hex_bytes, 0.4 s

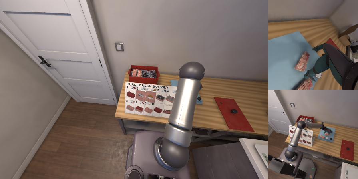R 568 702 539, 0 100 0, 97 0 24, 96, tips 15 -11 123, 23 101 126, 6 105 125, -10 40 66, -21 39 60. Base. Camera 792, 0 80 60, 100 0 0

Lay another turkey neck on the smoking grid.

8037F7809800800800000800800800800800800800800800800800800800800800800800800
